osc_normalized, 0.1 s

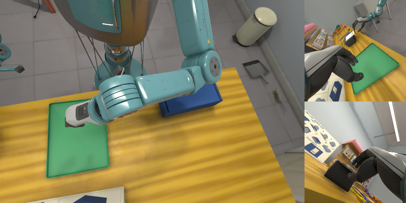R 564 -271 897, 88 18 -44, 43 8 90, 29, tips 15 25 124, 21 69 125, 4 69 125. L 497 129 980, 0 0 -100, -44 90 0, 37, tips 15 -21 124, 21 -73 125, 4 -73 125. Base. Camera 553 281 1449, -34 2 -94, -27 96 12

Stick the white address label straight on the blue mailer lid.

[0.039, -0.003, 0.000, 0.000, 0.000, 0.000, 0.39, 0.000, 0.000, 0.000, 0.000, 0.000, 0.000, 0.000, 0.000, 0.000, 0.000, 0.000, 0.000, 0.000, 0.000, 0.000, 0.22, 0.000, 0.000, 0.000, 0.000, 0.000, 0.000, 0.000, 0.000, 0.000, 0.000, 0.000, 0.000]
